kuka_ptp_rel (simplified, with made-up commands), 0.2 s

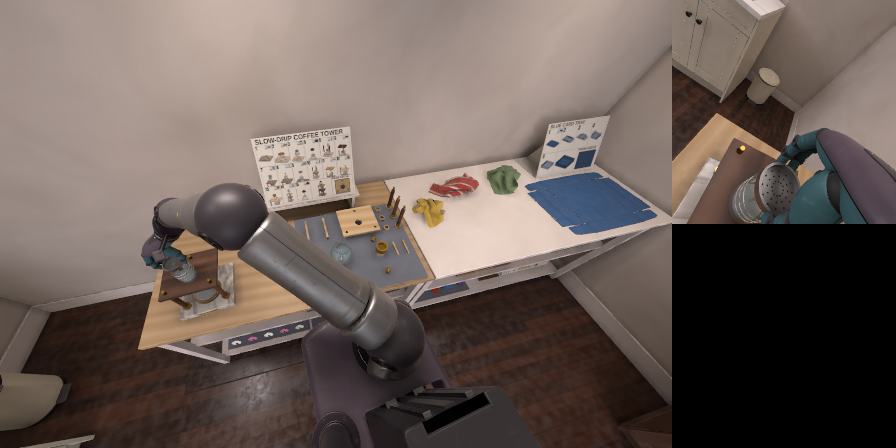R joints -47 55 -6 66 -134 -37 112, 491 520 275, 0 0 -100, 17 99 0, 52, tips 16 13 124, 24 80 126, 7 80 125, -10 43 56, -22 42 51. Torso joints 822. Base. Camera 13 133 919, 57 -19 -80, -32 -95 0

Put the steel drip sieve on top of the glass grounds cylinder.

PTP_REL {A1 0.07, A2 0.56, A3 0.21, A4 0.00, A5 0.33, A6 0.50, A7 -0.52}
GRIP(37.0)
